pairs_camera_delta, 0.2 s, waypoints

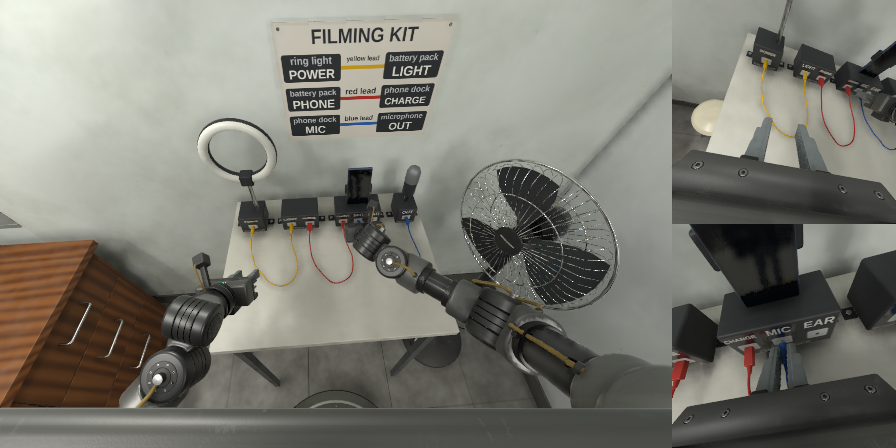R 76 3 884, -7 -21 97, 100 -7 5, 10. L -217 125 665, 11 -19 98, 99 -9 -13, 34. Base. Head 0 52. Camera 740, 0 -61 -79

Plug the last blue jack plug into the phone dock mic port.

R: position x=-1 y=-6 z=+5 rotation rx=+0.2 ry=-0.2 rz=+0.0 grip=-10 | L: position x=+0 y=+0 z=+1 rotation rx=-0.1 ry=+0.0 rz=+0.0 | base forward=+0 left=+0 turn_left=+0.0
